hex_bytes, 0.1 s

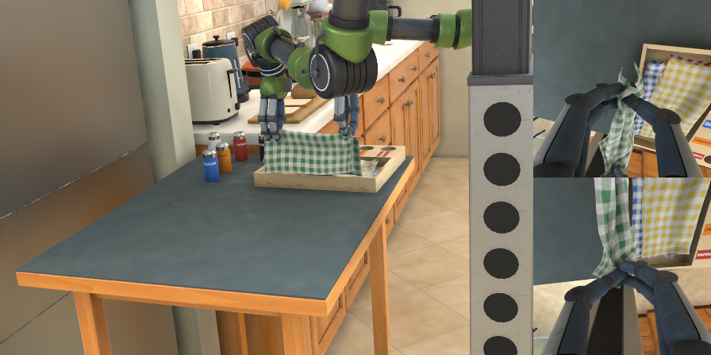R 146 374 1545, -1 100 -1, 40 2 92, 0, tips 0 -5 143, 12 5 145, -12 7 145. L -17 388 1614, -10 97 -21, 40 23 89, 0, tips 0 7 143, 12 -6 145, -12 -6 145. Base. Camera 525, -3 29 96, 100 9 0

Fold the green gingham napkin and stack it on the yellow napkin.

8017F58508247FB7FFFFF8008008008008008008008008007FA80185E8207FF800FFF800800800800800800800800800800800800
